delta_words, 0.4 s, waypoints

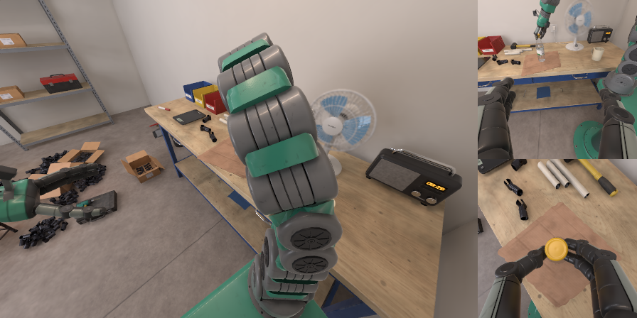R 7 395 719, -10 85 51, 98 0 19, 19, tips 0 -20 145, 12 17 146, -12 15 147. L -359 315 248, 71 39 58, 60 8 -79, 126, tips 0 75 145, 12 -74 147, -12 -74 147. Camera 599, 0 66 75, 100 0 0

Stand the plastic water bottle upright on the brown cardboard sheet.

R down 4 close 15t500513495i500491496m500489495 L right 0
